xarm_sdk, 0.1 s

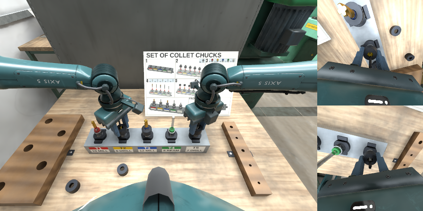R 399 -138 110, 0 0 -100, 44 -90 0, 34. L 399 133 108, -1 -1 -100, -83 55 0, 34. Base. Head 0 44. Camera 111 0 502, 72 0 -69, 0 -100 0
right.set_servo_cartesian([399.2, -138.3, 109.8, 179.9, 0.2, 26.3])
right.set_gripper_position(267)
left.set_servo_cartesian([398.8, 133.3, 108.1, 179.9, -0.4, -123.7])
left.set_gripper_position(266)
base.move(0.0, 0.0, 0.0)
head.move(0.0, 44.0)

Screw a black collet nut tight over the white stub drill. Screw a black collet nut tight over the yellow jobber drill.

right.set_servo_cartesian([399.3, -138.5, 109.0, 179.9, 0.2, -0.2])
right.set_gripper_position(190)
left.set_servo_cartesian([399.9, 133.3, 107.1, 179.9, -0.4, -150.2])
left.set_gripper_position(189)
base.move(0.1, 0.0, 0.0)
